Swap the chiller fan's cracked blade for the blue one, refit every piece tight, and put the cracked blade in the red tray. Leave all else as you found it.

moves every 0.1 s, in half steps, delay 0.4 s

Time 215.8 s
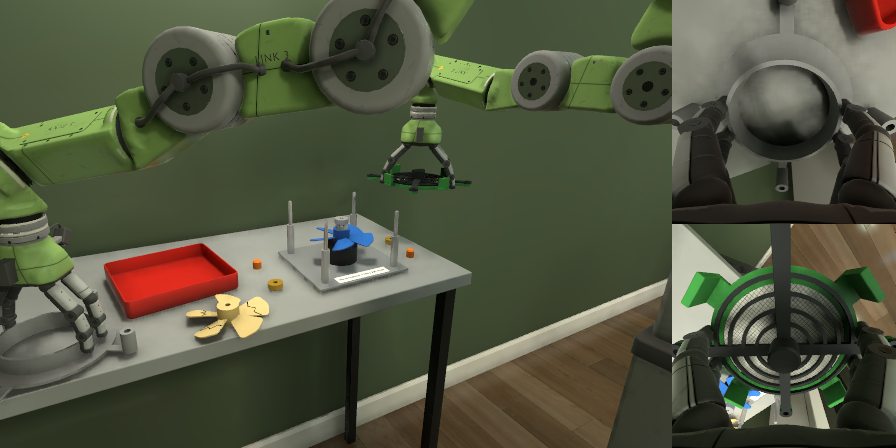C520 R553559506500600500597500474126t518420642i518581642m482582641r482418641e593499440 L400586383500600500600500500116t518566648i518434648m482434648r482566648e472500364

Ri502475508m502477508r502519507 L576430557499506497500
Ri502475508m502477508r502519507 L584444564499508497500
Ri502475508m502477508r502519507 L589456568499508497500
Ri502475508m502477508r502519507 L592464570501508498500
Ri502475508m502477508r502519507 L592470570501508498500
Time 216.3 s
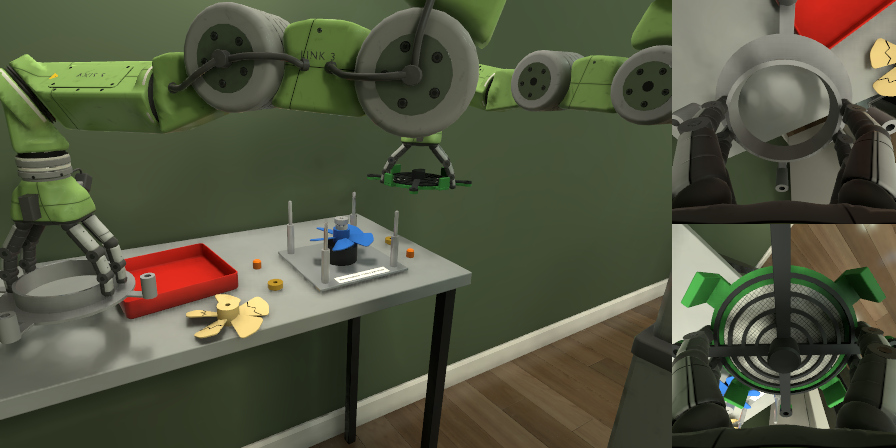C520 R553559506500600500597500474126t518420642i518581642m482582641r482418641e593499440 L411566391499600500600501498116t518566648i518434648m482434648r482566648e485495366

Ri502475508m502477508r502519507 L594476571501508498500
Ri502475508m502477508r502519507 L596480571501508498500
Ri502475508m502477508r502519507 L596484571501506498500
Ri502475508m502477508r502519507 L595488573501508498500
Ri502475508m502477508r502519507 L594492573501508498500
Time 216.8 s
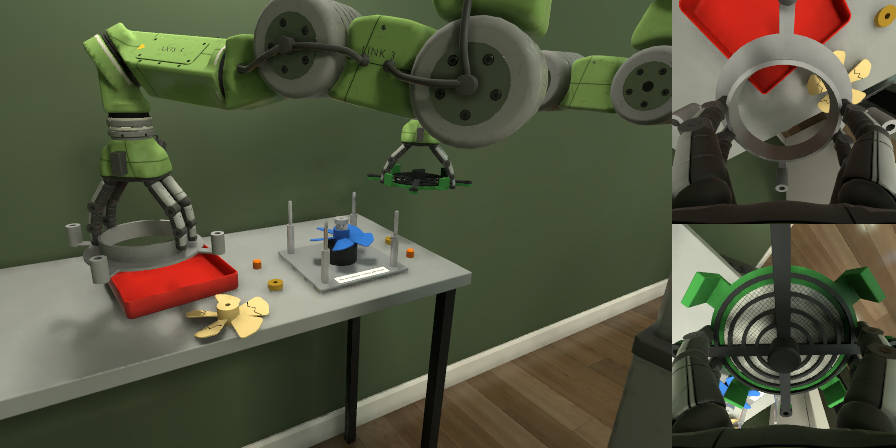C520 R553559506500600500597500474126t518420642i518581642m482582641r482418641e593499440 L434557409499600500600501491116t518566648i518434648m482434648r482566648e500492369

Ri502475508m502477508r502519507 L594492573501508498500
Ri502475508m502477508r502519507 L594494571501508498500
Ri502475508m502477508r502519507 L594496571501508498500
Ri502475508m502476508r502519507 L594498571501508498500
Ri502475508m502476508r502519507 L594498571500508500500
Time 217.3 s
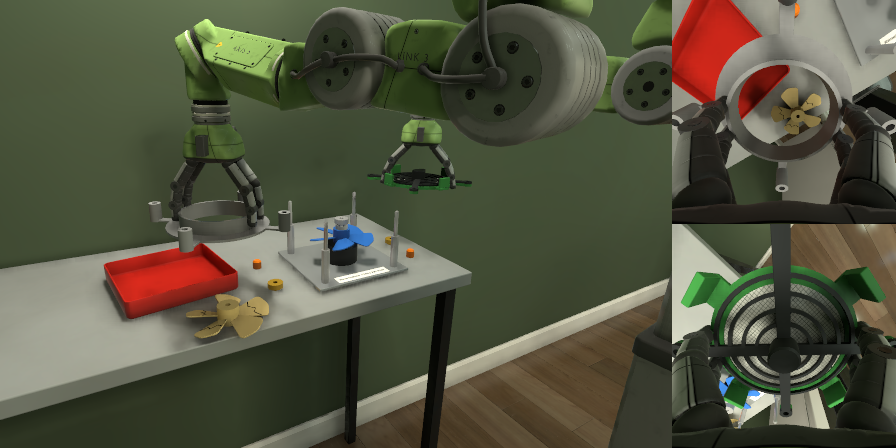C520 R553559506500600500597500474126t518420642i518581642m482582641r482418641e593499440 L458554428499600500599501484116t518566648i518434648m482434648r482566648e511496372

Ri502475508m502476508r502519507 L594498571500506500500
Ri502475508m502476508r501519507 L594498571501506498500
Ri502475508m502476508r501519507 L592498572501506498500
Ri502475508m502476508r501519507 L591500569501506498500
Ri502475508m502476508r501519507 L584500564
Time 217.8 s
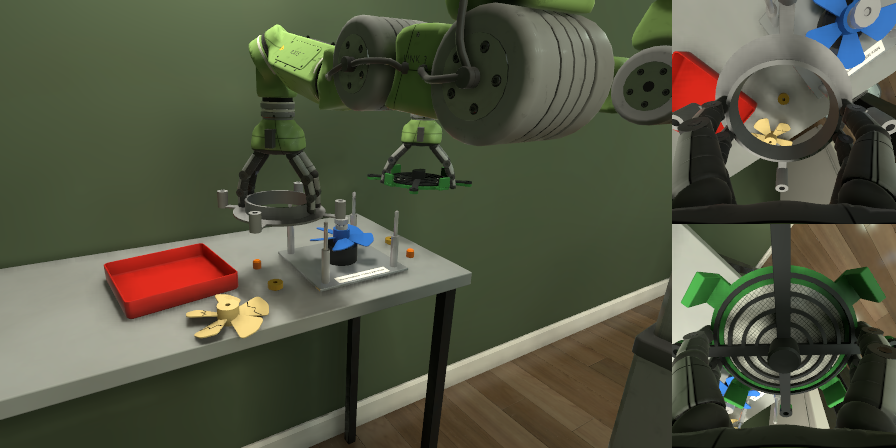C520 R553559506500600500597500474126t518420642i518581642m482582641r482418641e593499440 L481554446499600499597501478116t518566648i518434648m482434648r482566648e518496378

Ri502475508m502476508r501519507 L570502552
Ri502475508m502476508r501519507 L548502535
Ri502475508m502476508r501519507 L524502514
Ri502475508m502476508r501519507
Ri502475508m502476508r501519507
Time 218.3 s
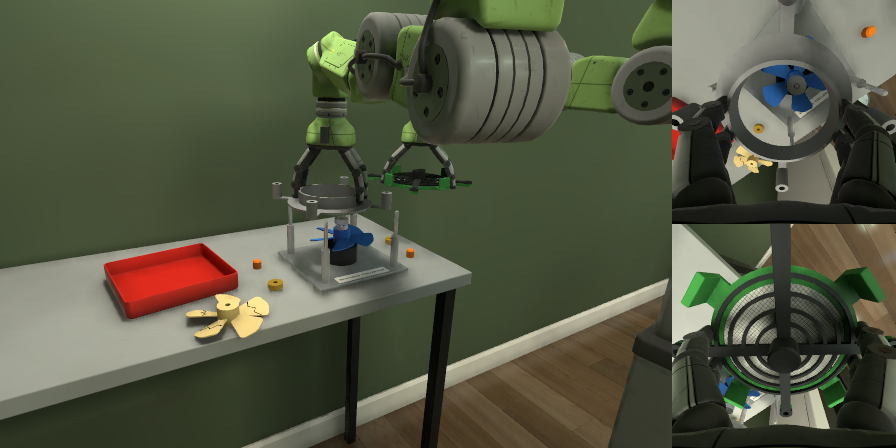C520 R553559506500600500597500474126t518420642i518581642m482582641r482418641e593499440 L503555464500600499597500474116t518566648i518434648m482434648r482566648e523493389

Ri502475508m502476508r501519507
Ri502475508m502476508r501519507
Ri502475508m502476508r501519507 L501498498
Ri502475508m502476508r501519507
Ri502475508m502476508r501519507 L500498496
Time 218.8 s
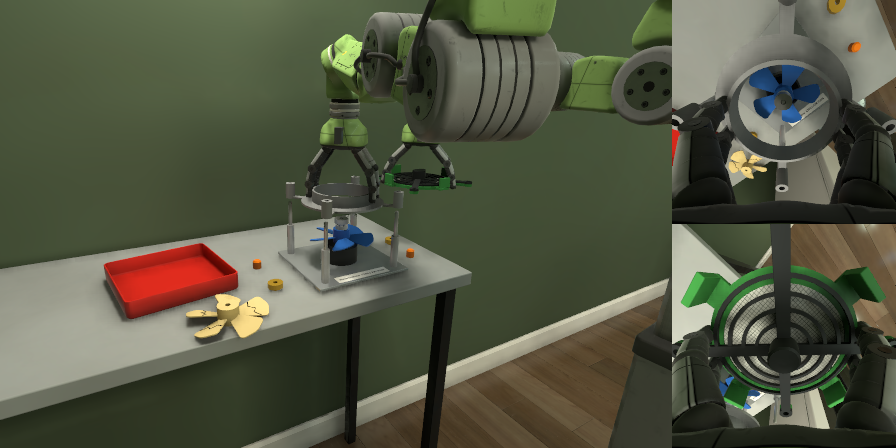C520 R553559506500600500597500474126t518420642i518581642m482582641r482418641e593499440 L506555466500600500597500474116t518566648i518434648m482434648r482566648e524493390

Ri502475508m502476508r501519507
Ri502475508m502476508r501519507
Ri502475508m502476508r501519507
Ri502475508m501476508r501519507
Ri502475508m501476508r501519507 L499500497
Ri502475508m501476508r501519507 L499504497
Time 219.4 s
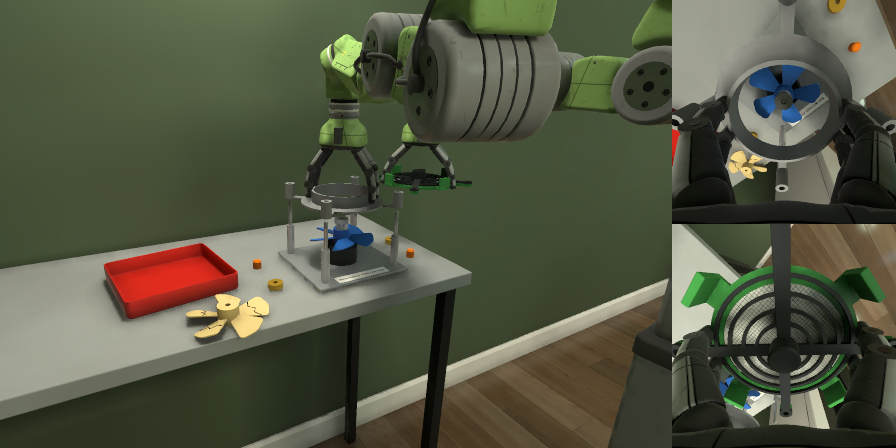C520 R553559506500600500597500474126t518420642i518581642m482582641r482418641e593499440 L506555466500600500597500474116t518566648i518434648m482434648r482566648e524493390

Ri502475508m501476508r501519507e498498504 L499508497e499516502
Ri502475508m501476508r501519507 L501510498
Ri502475508m501476508r501519507 L502510496
Ri502475508m501476508r501519507 L501508498502500501500
Ri502475508m501476508r501519507 L502510496
Ri502475508m501476508r501519507 L502510496
Ri502475508m501476508r501519507 L500510496
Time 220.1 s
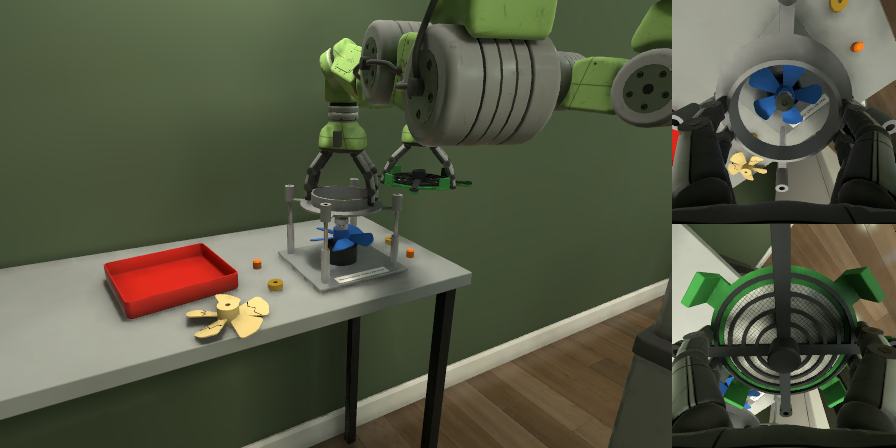C520 R553559506500600500597500474126t518420642i518581642m482582641r482418641e593499440 L506557466500600500597500474116t518566648i518434648m482434648r482566648e524496390

Ri502475508m501476508r501519507 L499510497
Ri501475508m501476508r501519507 L499508497
Ri501475508m501476508r501519507 L501508498
Ri501475508m501476508r501519507 L502510496
Ri501475508m501476508r501519507 L501510498
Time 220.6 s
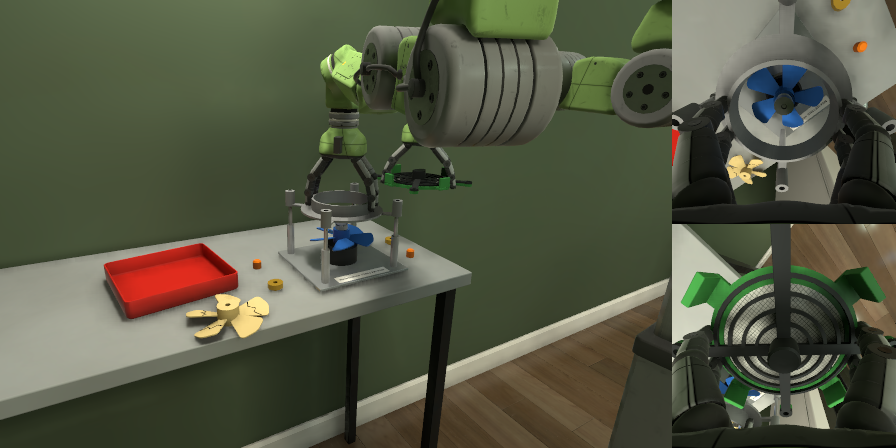C520 R553559506500600500597500474126t518420642i518581642m482582641r482418641e593499440 L506560466500600500597500474116t518566648i518434648m482434648r482566648e524497390

Ri501475508m501476508r501519507 L501510498
Ri501475508m501476508r501519507 L501508498
Ri501475508m501476508r501519507 L500508496
Ri501475508m501476508r501519507 L500508496
Ri501475508m501476508r501519507 L499510497
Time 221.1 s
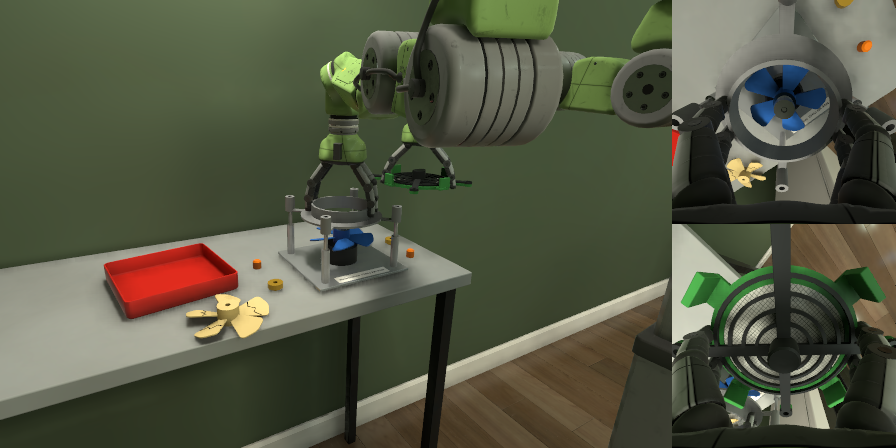C520 R553559506500600500597500474126t518420642i518581642m482582641r482418641e593499440 L506563466500600500597500474116t518566648i518434648m482434648r482566648e524498390

Ri501475508m501476508r501519507 L501510498
Ri501475508m501476508r501519507 L501510498
Ri501475508m501476508r501519507 L501510498t499482503i501526504m501527504r501474504
Ri501475508m501476508r501519507 L501508498
Ri501475508m501476508r501519507 L502508496
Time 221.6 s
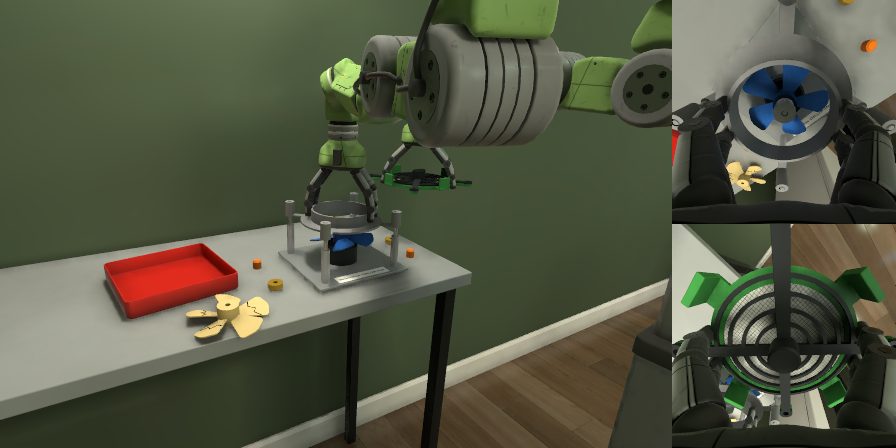C520 R553559506500600500597500474126t518420642i518581642m482582641r482418641e593499440 L506566466500600500597500474116t518566647i518434648m482435648r482566648e524500390

Ri501475508m501476508r501519507 L502510496
Ri501475508m501476508r501519507 L499510497t500484502i501524503m501524503r501477503
Ri501475508m501476508r501519507 L499508497t500493501i500510502m500511502r500490502
Ri501475508m501476508r501519507 Lt500501500i500499500m500499500r500501500
Ri501475508m501476508r501519507
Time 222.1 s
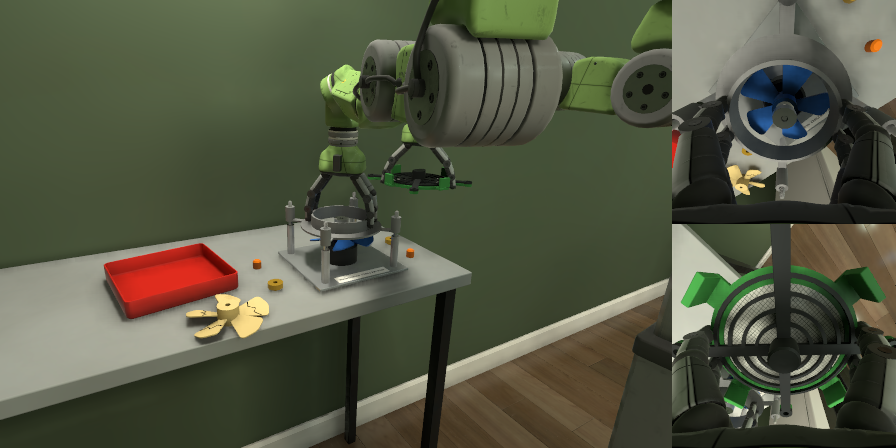C520 R553559506500600500597500474126t518420642i518581642m482582641r482418641e593499440 L506569466500600500597500474116t518566648i518434648m482434648r482566648e524501390

Ri501475508m501476508r501519507 L501498498t500502501i500499501m500498501r500501501
Ri501475508m501476508r501519507 Li500499501m500499501r500501501
Ri501475508m501476508r501519507 Lt500503501i500499501m500499501r500501501
Ri501475508m501476508r501519507 Lt500503500
Ri501475508m501476508r501519507
Ri501475508m501476508r501519507
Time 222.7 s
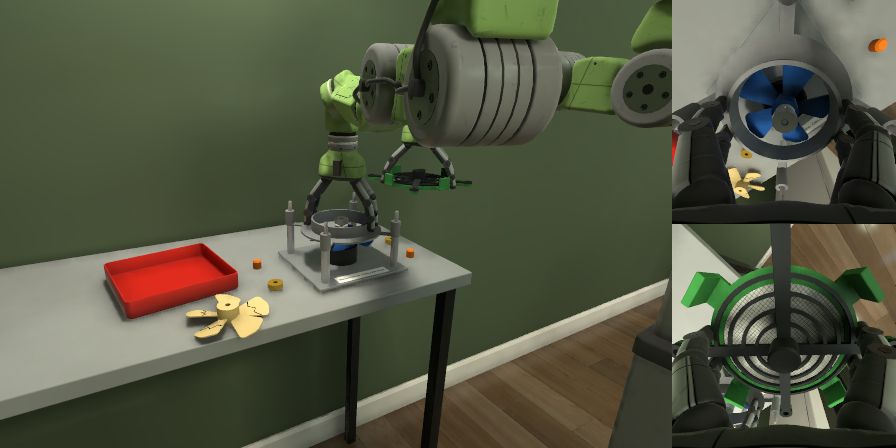C520 R553559506500600500597500474126t518420642i518581642m482582641r482418641e593499440 L506571466500600500597500474123t518569648i518431648m482431648r482569648e524501390

Ri501475508m501476508r501519507 L502490496
Ri501475508m501476508r501519507 L502476496
Ri501475508m501476508r501519507 L501464498
Ri501475508m501475508r501519507 L499458497t500501499i500499499m500499499r500501499
Ri501475508m501475508r501519507 L489456495500496500500i500497499m500497499r500503499
Ri501475508m501475508r501519507 L476458495500490500500t500502499i500496498m500496498r500504498
Ri501475508m501476508r501519507 L467468495500486500500
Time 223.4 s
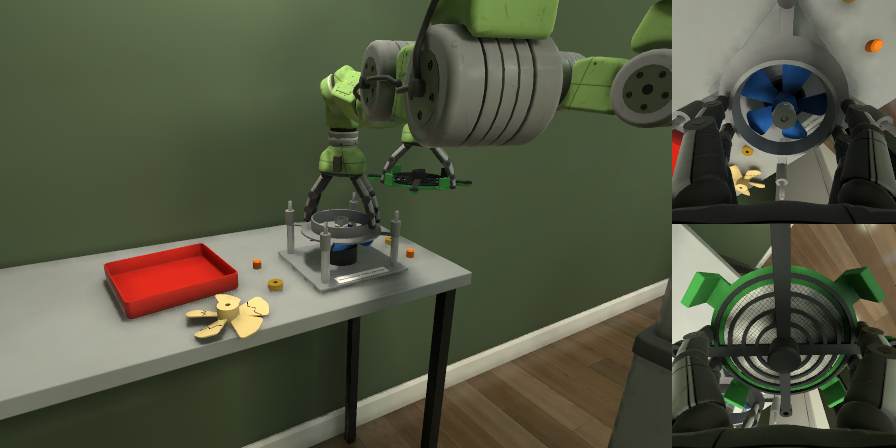C520 R553559506500600500597500474126t518420642i518581642m482582641r482418641e593499440 L506567466500600500597500474126t518572648i518431649m482431649r482569649e524500390

Ri501475508m501476508r501519507 L465480495498482499500t500499500i500499499m500499499
Ri501475508m501476508r501519507 L468490494498480499500t500492500i500505499m500505499r500495499
Ri501475508m501475508r501519507 L470490494500478500500t500487500i500511500m500511500r500489500
Ri501475508m501475508r501519507 L470494494500478500500t500488500i500511500m500511500r500489500
Ri501475508m501475508r501519507 L470492494502480501500t500492500i500511500m500511500r500489500
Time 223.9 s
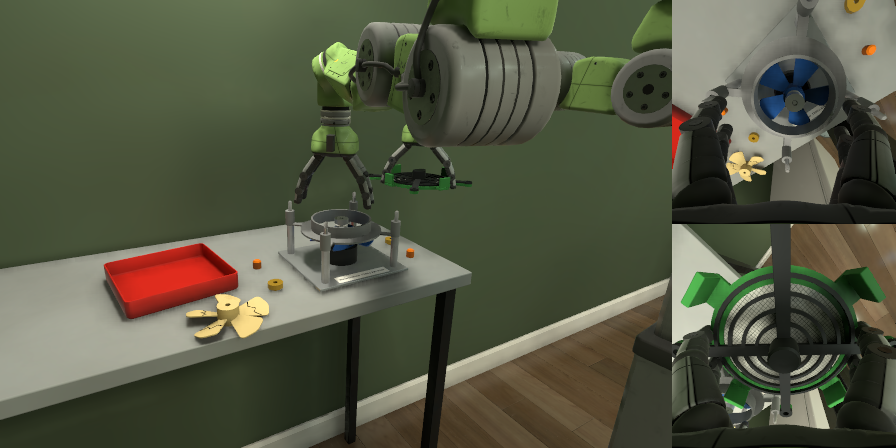C520 R553559506500600500597500474126t518420642i518581642m482582641r482418641e593499440 L500558465500600500599500483126t518574647i518427647m482427647r482573647e521495391

Ri501475508m501475508r501519507 L470494494500480500500t500494500i500511500m500511500r500490500
Ri501476508m501475508r501519507 L472496495500480500500i500511500m500511500r500490500
Ri501476508m501475508r501519507 L470498494499480502500t500495500i500511500m500511500r500489500
Ri501476508m501475508r501519507 L470496494501480503500t500494500i500511500m500511500r500489500
Ri501476508m501475508r501519507 L472496495500480500500t500492500i500511500m500511500r500489500
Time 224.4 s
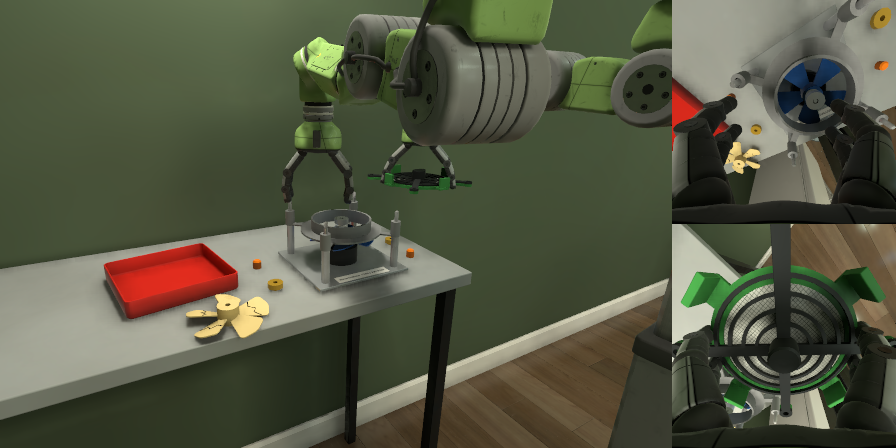C520 R553559506500600500597500474126t518420642i518581642m482582641r482418641e593499440 L492556464500600500600500502100t518558647i518443647m482443647r482558647e518493391

Ri501476508m501475508r501519507 L472496495500480500500t500492500i500511500m500511500r500489500
R490494487i501476508m501475508r501519507 L472498495500480500500t500492500i500511500m500511500r500489500
R474492474i501476508m501475508r501519507 L470498494502478501500t500492500i500512500m500512500r500488500
R452492454i501476508m501475508r501519507 L470498494502478501500t500491500i500512500m500512500r500488500
R433492441i501476508m501475508r501519507 L470500494500480500500t500490500i500513500m500513500r500487500
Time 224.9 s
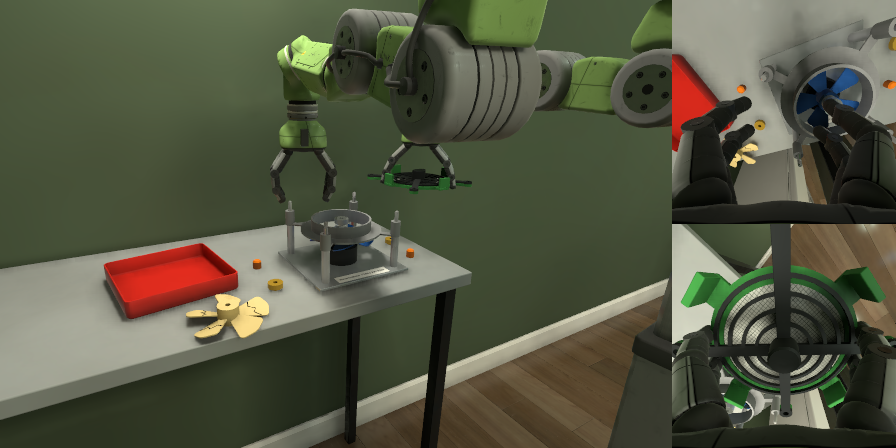C520 R553559506500600500597500474126t518420642i518581642m482582641r482418641e593499440 L485556464500600500598500520074t518549647i518459647m482459647r482542647e515492392

R426494433i501476508m501475508r501519507 L470498494500480500500t500488500i500511500m500511500r500488500
R425496431i501476508m501475508r501519507 L470498494500480500500t500488499i500506499m500506499r500494499
R423498430i501476508m501475508r501519507 L464498494500480500500t500487499i500504499m500504499r500495499
R423496430i501476508m501475508r501519507 L455498493499480502500t500498499i500504499m500504499r500496499
R425498431i501476508m501475508r501519507 L436498493501484503500t500496499i500511497m500511497r500488497
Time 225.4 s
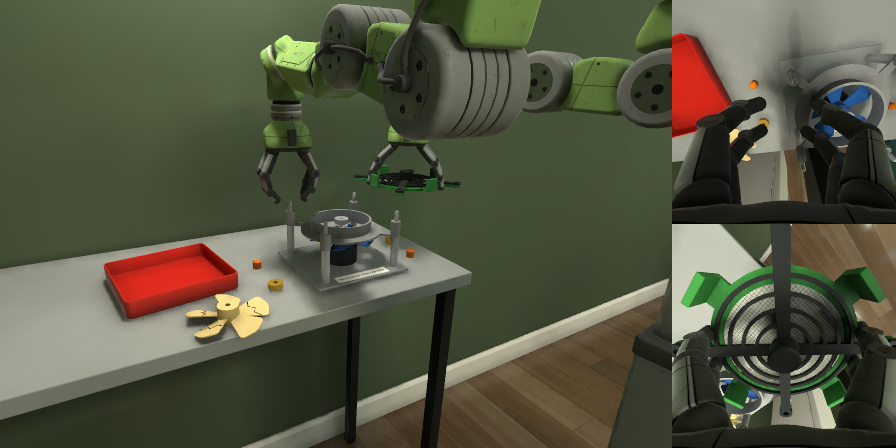C520 R540557495500600500597500474126t518420642i518581642m482582641r482418641e589500435 L477556463500600500593500538043t518535647i518476647m482476647r482525647e511491394

R425500431i501476508m501475508r501519507 L413498491t500498500i500501500m500501500r500499500
R424502432i501476508m501475508r501519507 L413498491
R426504433i501476508m501475508r501519507 L432498492500500500500t500497501
R440508445i501476508m501475508r501519507 L462498493t500499500i500500501m500500501r500500501
R460512460i501476508m501475508r501519507 Lt500493498i500511497m500511497r500489497
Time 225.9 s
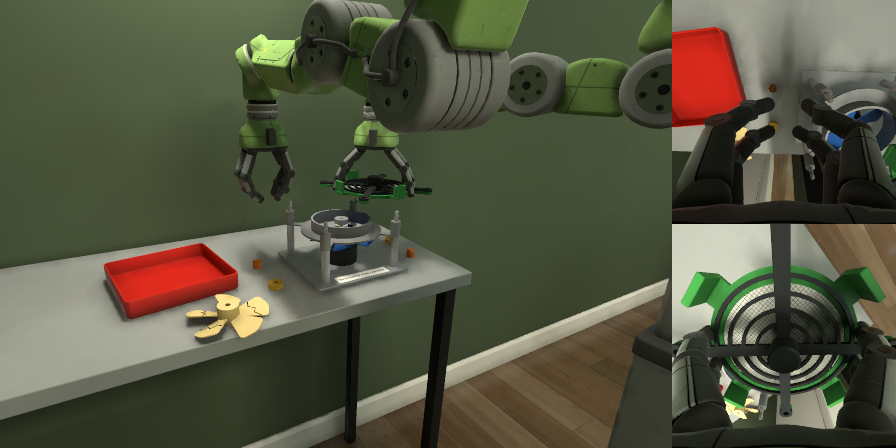C520 R518558476500600500597500474126t518420642i518581642m482582641r482418641e581501430 L459556462500600500586500551024t518524646i518484645m482484645r482516645e503489396

R481510477i501476508m501475508r501519507 Lt500498500i500499500m500499500r500501500
Ri501476508m501475508r501519507
Ri501476508m501475508r501519507 L504498500
Ri501476508m501475508r501519507
Ri501476508m501475508r501519507
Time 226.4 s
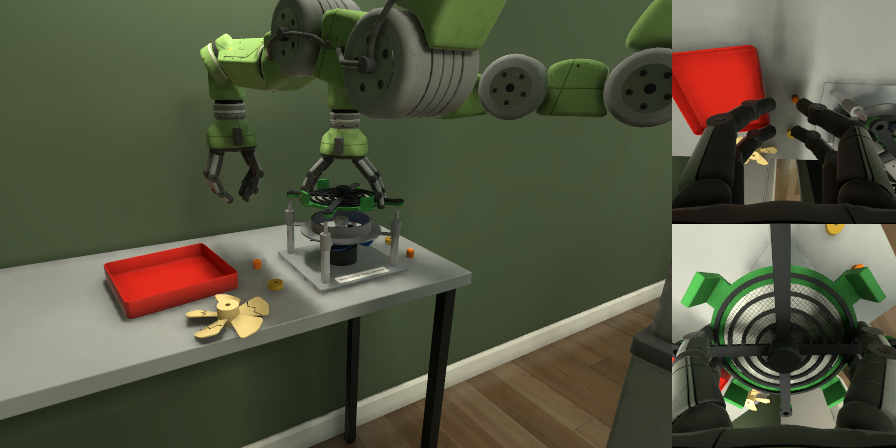C520 R506561465500600500597500474126t518420642i518581642m482582641r482418641e574502427 L452556461500600500586500551017t518519646i518485645m482485645r482515645e497487398

Ri501476508m501475508r501519507
Ri501476508m501475508r501519507
R504498502500502500500i501476508m501475508r501519507 L505498498
R506498502i501476508m501475508r501519507
Ri501476508m501475509r501519507
